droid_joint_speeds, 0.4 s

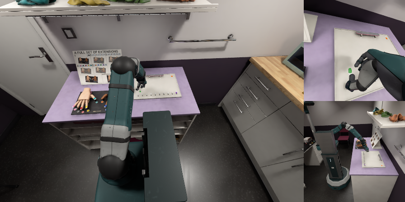R joints 99 50 86 22 36, -5 -620 50, 38 11 -92, -59 -74 -33, 17, tips 17 24 106, 17 67 107, 7 44 74. Torso joints 656. Base. Head -94 52. Camera -65 98 781, -4 -62 -78, -100 7 0

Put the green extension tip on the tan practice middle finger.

[-0.03, -0.07, 0.31, -0.72, -1.52, 0.81, -0.002, -0.016, 0.005, -0.003, 0.025, 0.006, 0.000, 0.001, 0.007, 0.000, 0.000, 0.000, 0.000, 0.00, 0.00]
